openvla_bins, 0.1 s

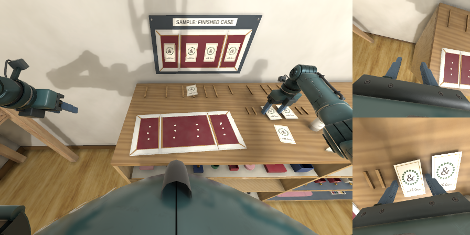R 481 -31 660, -1 65 76, 100 -6 7, 73. L -375 -26 441, -1 20 98, 100 0 1, 50. Base. Head 0 48. Camera 485, 0 -67 -74

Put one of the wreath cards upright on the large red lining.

128 128 128 128 128 128 162 128 128 128 128 128 128 115 128 128 128 128 128
